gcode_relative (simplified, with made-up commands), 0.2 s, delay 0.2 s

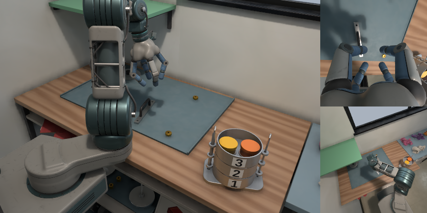R 534 12 186, 12 -21 -97, -57 -81 11, 52, tips 0 -36 157, 35 0 157, 0 36 157, -36 0 157. Base. Camera -223 -524 667, 70 46 -55, 56 -83 2

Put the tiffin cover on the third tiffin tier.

G91 G1 X16.7 Y43.4 Z-8.5 A0.6 B-3.7 C-0.2 S53.0
